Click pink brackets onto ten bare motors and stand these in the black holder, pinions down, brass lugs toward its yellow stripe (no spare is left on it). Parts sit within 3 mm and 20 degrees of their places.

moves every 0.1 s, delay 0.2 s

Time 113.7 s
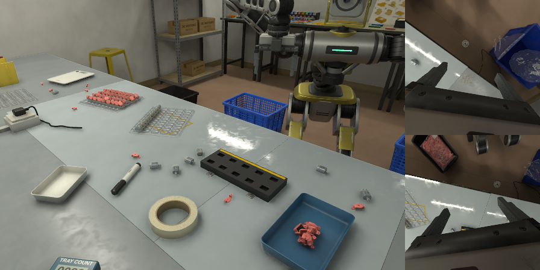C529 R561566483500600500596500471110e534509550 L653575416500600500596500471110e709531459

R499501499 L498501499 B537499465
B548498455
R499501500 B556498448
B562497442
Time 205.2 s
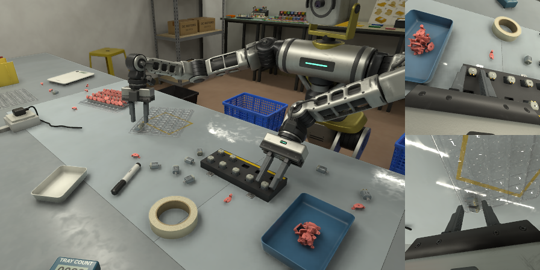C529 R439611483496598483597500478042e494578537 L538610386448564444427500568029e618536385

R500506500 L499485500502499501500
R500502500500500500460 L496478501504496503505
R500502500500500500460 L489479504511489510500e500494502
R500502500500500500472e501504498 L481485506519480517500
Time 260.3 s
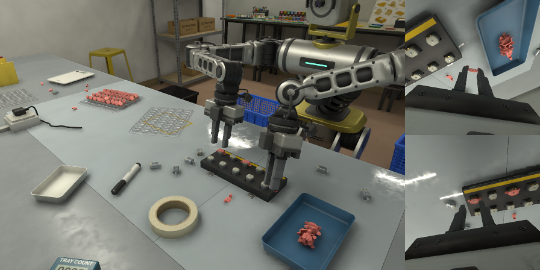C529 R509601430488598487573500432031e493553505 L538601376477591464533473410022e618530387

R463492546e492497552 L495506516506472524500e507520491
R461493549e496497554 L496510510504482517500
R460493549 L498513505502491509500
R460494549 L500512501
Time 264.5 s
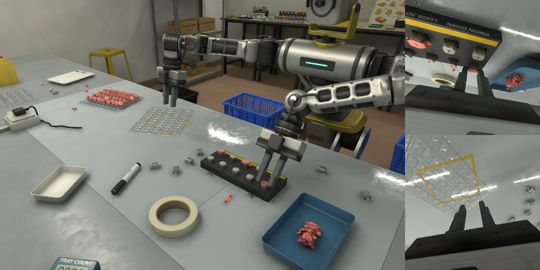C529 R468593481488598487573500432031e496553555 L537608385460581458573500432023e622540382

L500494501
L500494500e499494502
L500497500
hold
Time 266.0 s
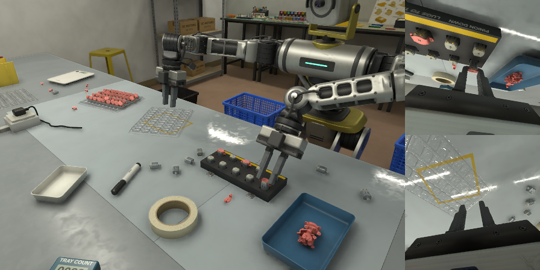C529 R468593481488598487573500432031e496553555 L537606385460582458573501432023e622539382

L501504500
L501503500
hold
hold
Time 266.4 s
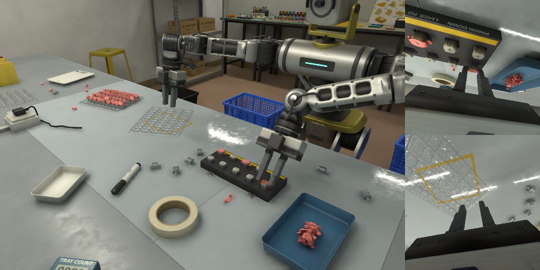C529 R468593481488598487573500432031e496553555 L537608385460582458573501432023e622540382

hold
L500500501500500500510
L500500501500500500508
hold
hold
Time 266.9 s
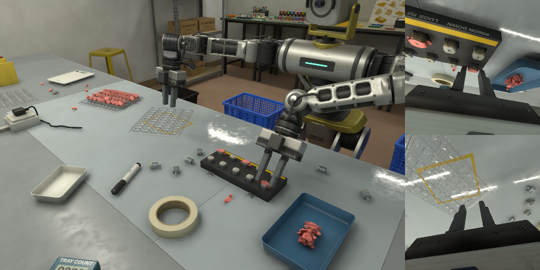C529 R468593481488598487573500432031e496553555 L537608386460582458573501432033e622540382

hold
hold
L500498500
L500496500
L501492497501502497500
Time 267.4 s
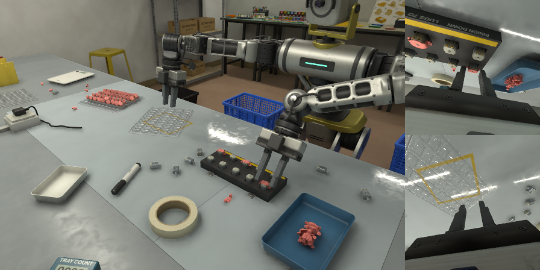C529 R468593481488598487573500432031e496553555 L537608386460582458573501432031e622540382

L501488492503505493500
L501488484506509487500
L501493476509515481500
L501497472512519478500
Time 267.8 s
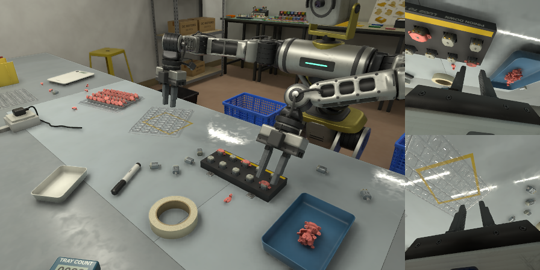C529 R468593481488598487573500432031e496553555 L538603382466587464568496427031e623537382

L502500472513520479500
L502501474513520481500
L501501477512518484500
L501501482510514488500
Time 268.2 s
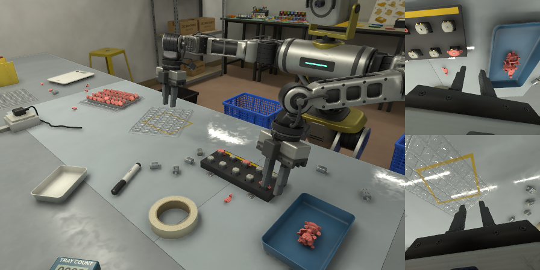C529 R468593481488598487573500432031e496553555 L538603370488599488543494410031e616541384

L501501488507509493500
L501501494503504497500
L500500498
hold
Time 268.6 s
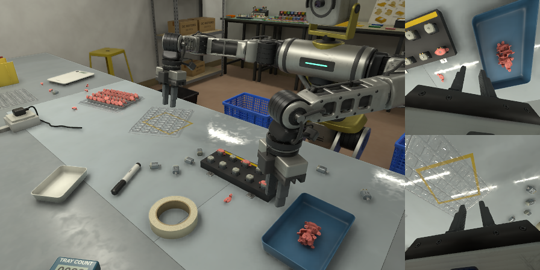C529 R468593481488598487573500432031e496553555 L539603365500600501530501404031e607545388

hold
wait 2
L505500496501496499511
L511501491503490499500
L522503484506481498500
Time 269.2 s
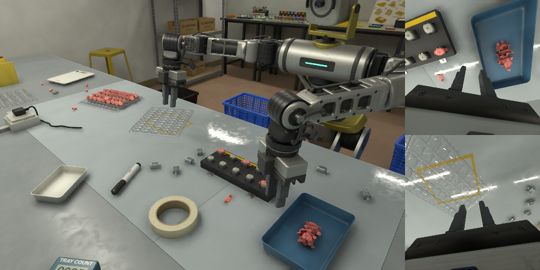C529 R468593481488598487573500432031e496553555 L539603365500600500530500405031e607545388

L530505478509473496500
L533505476510471495500e510505495
L531505478509473495500
L523504484506480496500
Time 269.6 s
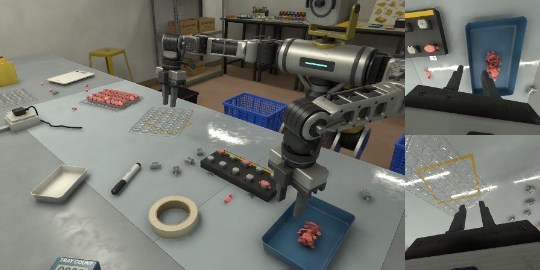C529 R468593481488598487573500432031e496553555 L549605357502599511558507419042e612548385

L513504491504488497500
L505502496
hold
hold
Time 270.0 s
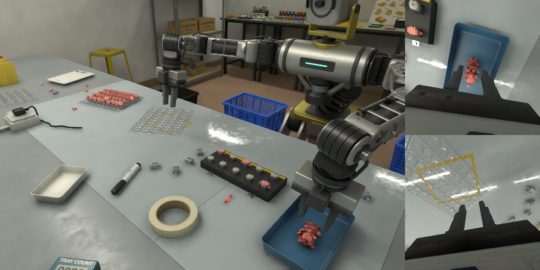C529 R468593481488598487573500432031e496553555 L557606351504598520577510437042e612550384

hold
hold
L500503500499500501500
L500506501
L500509501498499501500
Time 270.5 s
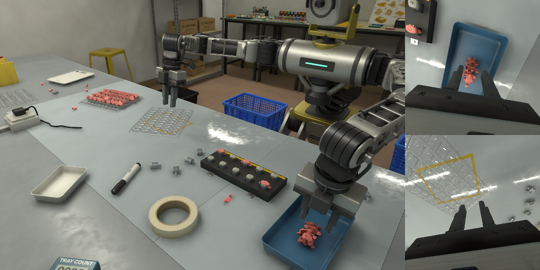C529 R468593481488598487573500432031e496553555 L557607351503598519577510437042e613550384

L500511501498499501500
L500510501499500501500
L500507500
L500504500
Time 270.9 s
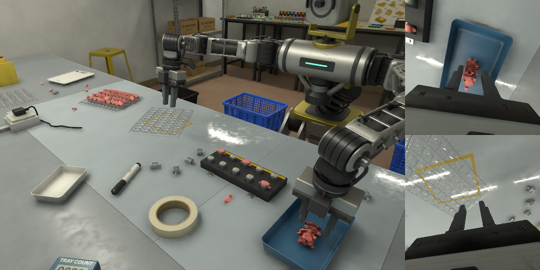C529 R468593481488598487573500432031e496553555 L557611352502598517577510437042e616551383

hold
hold
L500500500500500500460
L500500500500500500460
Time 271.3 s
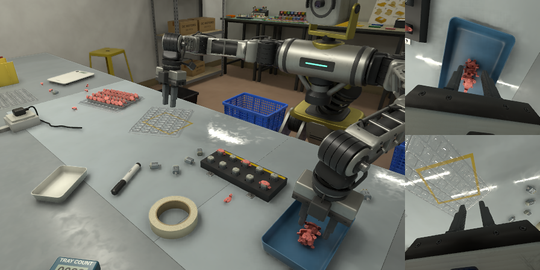C529 R468593481488598487573500432031e496553555 L557612352502598517577510437042e616552383

L500500500500500500490
L500500500500500500490
L500500500500500500490
hold
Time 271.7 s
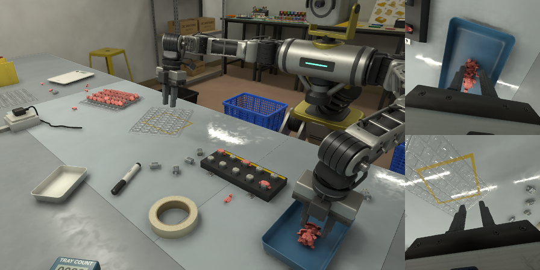C529 R468593481488598487573500432031e496553555 L557612352502598517577510437034e616552383

hold
hold
hold
hold
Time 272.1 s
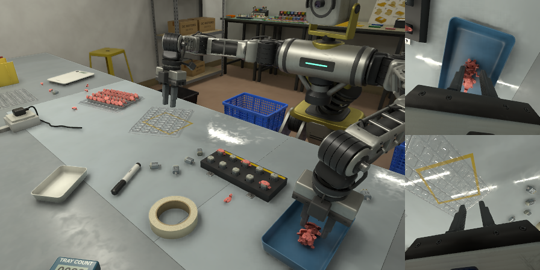C529 R468593481488598487573500432031e496553555 L557612352502598517577510437034e616552383

L500498500
L500497500
L500494500
L500491500
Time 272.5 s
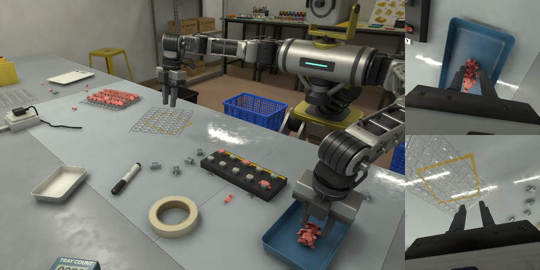C529 R468593481488598487573500432031e496553555 L557611352502598517577510437034e616551383

L500485500
L500482501
L500483500
L500488500
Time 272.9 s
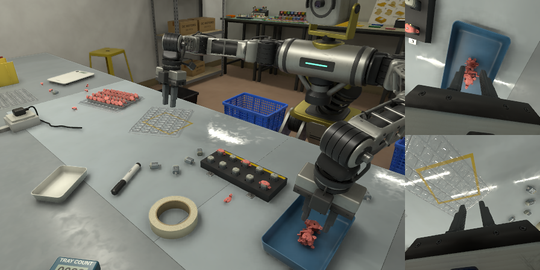C529 R468593481488598487573500432031e496553555 L557606352501598517577510437034e616549383

L500494500
hold
hold
L500500500
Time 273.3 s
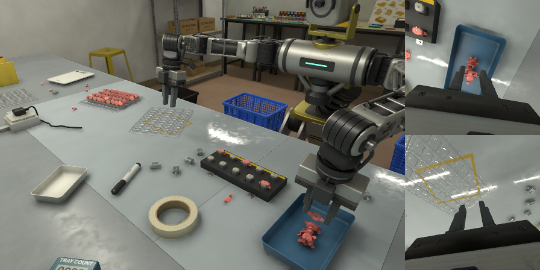C529 R468593481488598487573500432031e496553555 L557602352502598517577510437034e616547383

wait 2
L502500504497506500500
L505500509494514499500e515489496
L509500516489526497500
L513501522485537494500
L516501526484543490500
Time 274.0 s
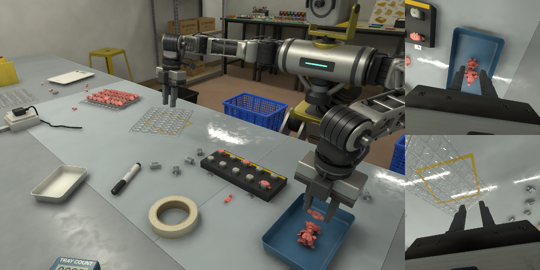C529 R468593481488598487573500432031e496553555 L559602354505599511568505426034e622544381

L516500528485545487500e510483501
L516501528486545483500e502483504
L516501528487544480500e496486505
L516501529488542476500e488488507
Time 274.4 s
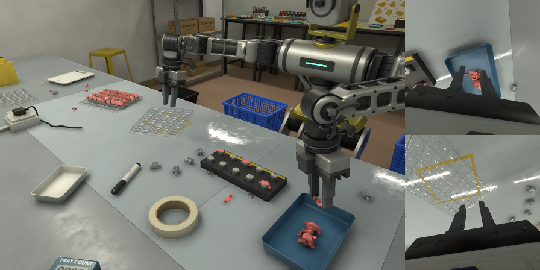C529 R468593481488598487573500432031e496553555 L566602367518595476500475403034e627537381

L516500528490540473500e482487510
L516501528491538470500e476488513
L516501528492536468500
L515503526492532467500
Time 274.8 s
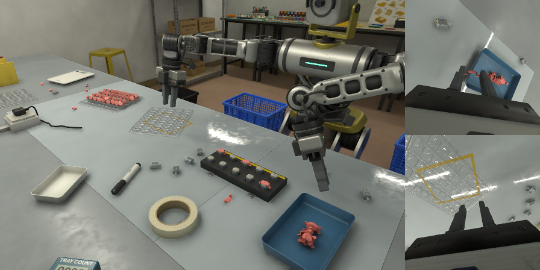C529 R468593481488598487573500432031e496553555 L573603379529579447436475428034e620531386

L513506523493527469500
L510514516496518477500
L506521509498509486500
L502523504499504494500
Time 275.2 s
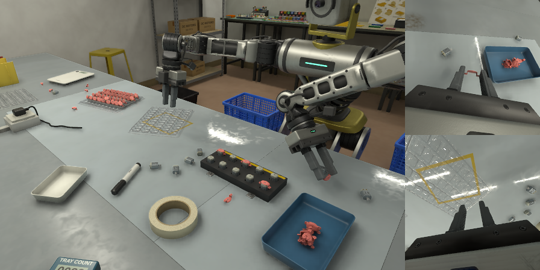C529 R468593481488598487573500432031e496553555 L578605388533561428409501459034e607532392

L500520502
L500513500
L500507500
hold
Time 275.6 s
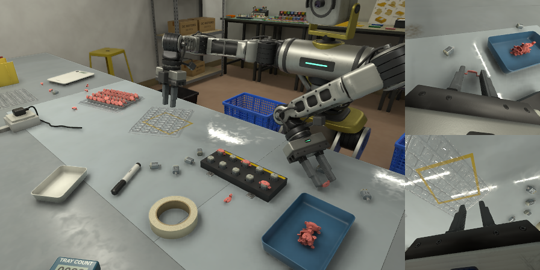C529 R468593481488598487573500432031e496553555 L579613389534557425407509464034e603538393

hold
L500500500
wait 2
L500500500500500500510
L500500500500500500508
hold
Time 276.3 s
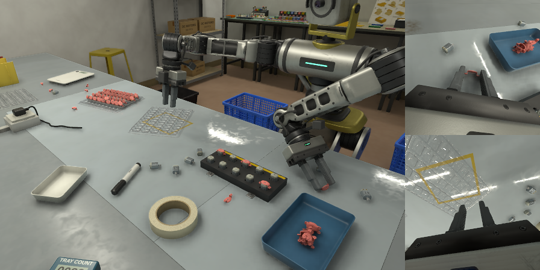C529 R468593481488598487573500432031e496553555 L579615389534557425407508464034e602538393

hold
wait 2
L500499500
L500496500
L500493500501497504500
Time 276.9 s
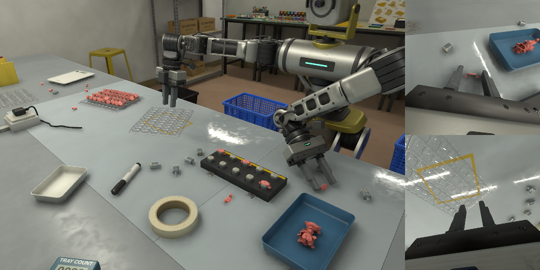C529 R468593481488598487573500432031e496553555 L579614389534557425407508464042e602538393

L500492500502493510500e511491495
L500493500504485519488e520490490
L500496500505477528500e530493484
L501499499507471533500e537498481
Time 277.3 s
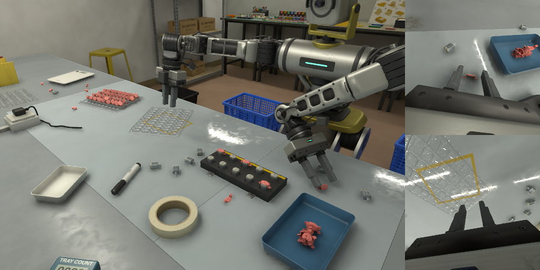C529 R468593481488598487573500432031e496553555 L579611389533564431411496454030e607535390

L500499499508467534500
L500499500509463532500
L500500500511461529500
L500500500512459526500e539509488
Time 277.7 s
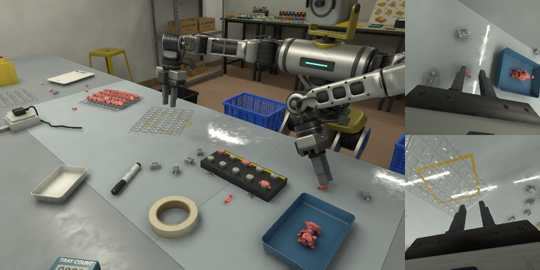C529 R468593481488598487573500432031e496553555 L579611389524585454452469418030e624536383

L500500500513458523500
L500500500514457519500
L500500499516456515500e532510495
L500500499518455512500
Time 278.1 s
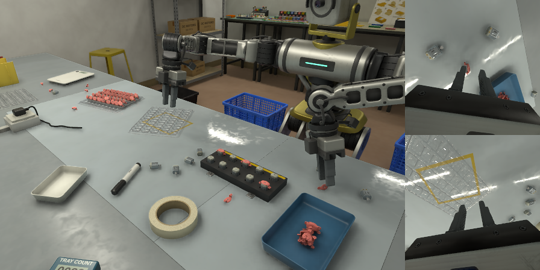C529 R468593481488598487573500432031e496553555 L579611389512598483520481404030e640540378

L500500500519455509500
L501501500520455505500e523512499
L500500500522456502500
L500500500524457499500
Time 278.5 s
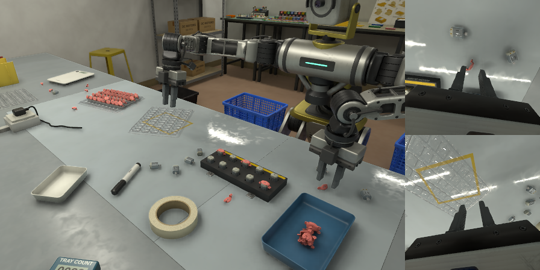C529 R468593481488598487573500432031e496553555 L579611389499599515577510437030e651545377

L500500500525458495500e515508501
L500500500526460492500
L500499500526463490500
L500500500523470490500
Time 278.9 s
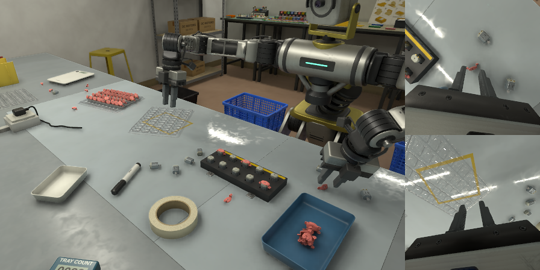C529 R468593481488598487573500432031e496553555 L579611389485588545599516500030e657549377

L500500500516479492500
L500500500509489495500
L500500500503496498500
hold
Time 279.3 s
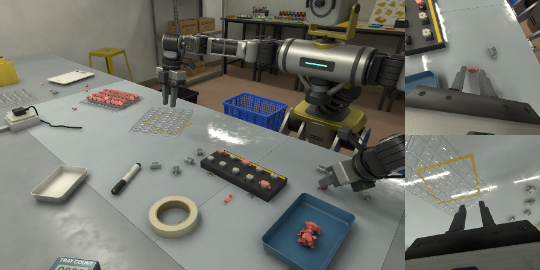C529 R468593481488598487573500432031e496553555 L579611389478577560594500535030e659553378

hold
hold
hold
L500502502498498499500
L500505504496496499500
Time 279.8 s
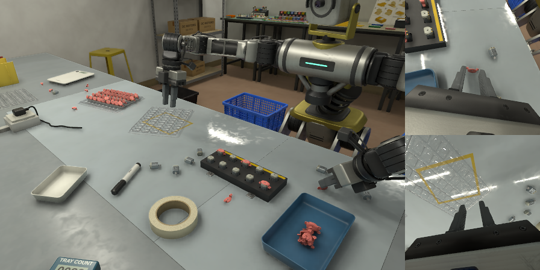C529 R468593481488598487573500432031e496553555 L579611389477577560594500535030e659553378

L499509505495494498500
L498511505495494498500
L499509504
L500507503499499499500
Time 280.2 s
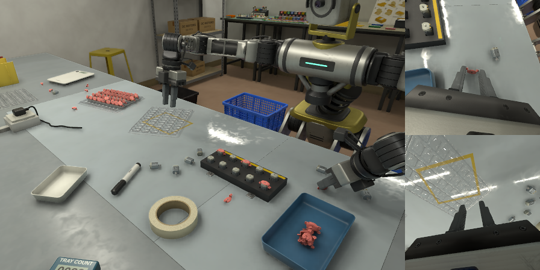C529 R468593481488598487573500432031e496553555 L579614391475581553591500542030e661552378

hold
L499501501
hold
L500500500500500500470
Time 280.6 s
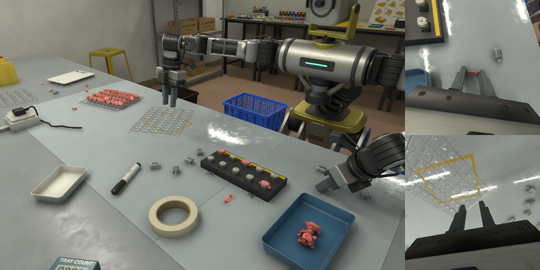C529 R468593481488598487573500432031e496553555 L579616392476582552590500543030e660553378

hold
L500500500
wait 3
L500497500
L500493500
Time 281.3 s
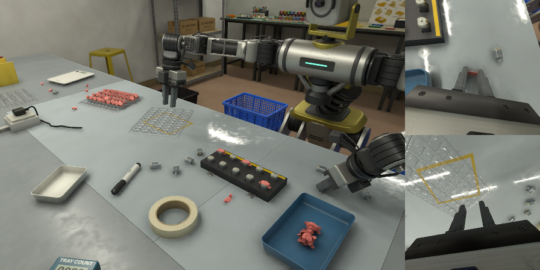C529 R468593481488598487573500432031e496553555 L579616392476582552590499543023e660553378

L500484500
L497477500498501501500e500487501
L488475500492506504500e494486500
L477478500485512508500e485485499
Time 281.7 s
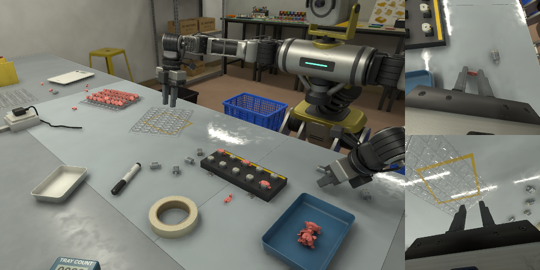C529 R468593481488598487573500432031e496553555 L578610392475582551590501543023e661550378

L463486500476520511500
L452493500468526513500
L447497501464529511500
L446497501463530508500
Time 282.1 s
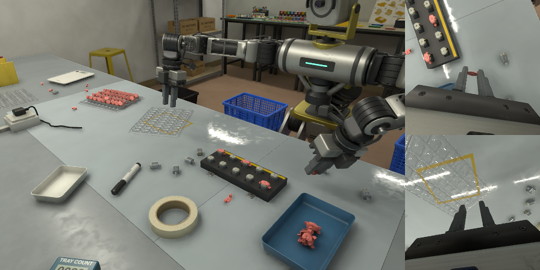C529 R468593481488598487573500432031e496553555 L564603392474592529596524512023e650543378

L445498501463531504500e441479512
L446498500464531501500e438479519
L451501500467528497500
L459505500472523496500
